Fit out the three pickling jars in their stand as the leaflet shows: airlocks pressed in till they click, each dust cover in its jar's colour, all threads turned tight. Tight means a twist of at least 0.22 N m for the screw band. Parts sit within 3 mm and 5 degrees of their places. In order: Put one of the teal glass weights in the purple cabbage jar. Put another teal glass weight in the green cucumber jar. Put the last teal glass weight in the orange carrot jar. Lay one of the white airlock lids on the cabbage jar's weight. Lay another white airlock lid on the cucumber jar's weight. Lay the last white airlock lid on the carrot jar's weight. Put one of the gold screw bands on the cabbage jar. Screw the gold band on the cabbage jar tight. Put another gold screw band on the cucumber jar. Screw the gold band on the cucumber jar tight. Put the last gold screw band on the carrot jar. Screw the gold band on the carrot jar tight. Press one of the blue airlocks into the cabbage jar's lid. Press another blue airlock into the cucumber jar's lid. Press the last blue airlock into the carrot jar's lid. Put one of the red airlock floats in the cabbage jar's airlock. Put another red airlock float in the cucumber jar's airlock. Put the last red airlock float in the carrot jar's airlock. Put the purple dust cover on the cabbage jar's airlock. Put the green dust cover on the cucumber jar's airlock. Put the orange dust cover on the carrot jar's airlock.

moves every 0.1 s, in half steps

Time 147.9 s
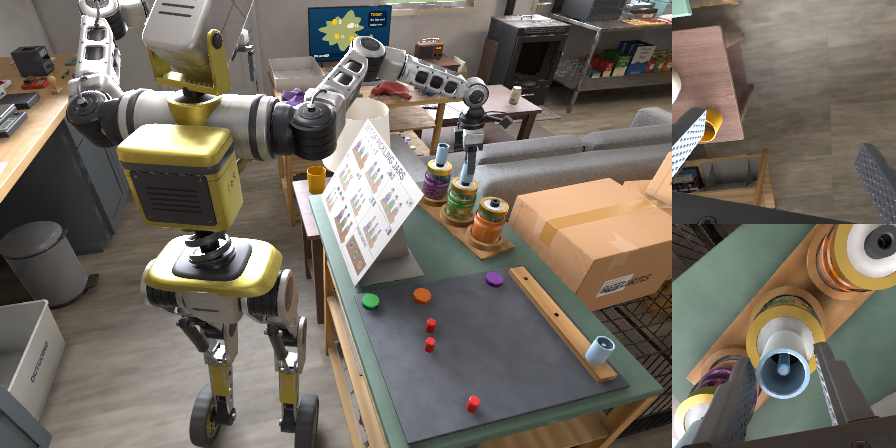C538 R597642494515599497484500401044e519568498 L426597545500600500401500511110e365548506

R498462500
R500458498
R505460483
R511466465500500498500
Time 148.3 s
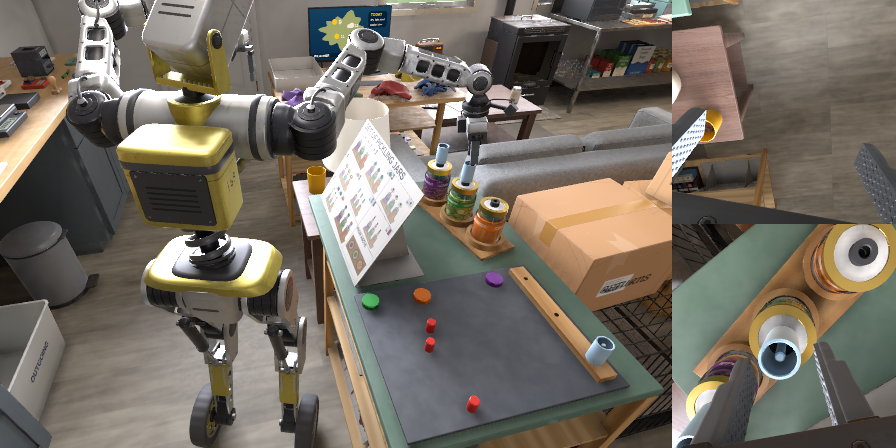C538 R598632492516599497484500401044e518564497 L426597545500600500401500511110e365548506

R521478434499500496500
R528488408499500494500
R534500389498500492500
R535508384498500492503e547484470
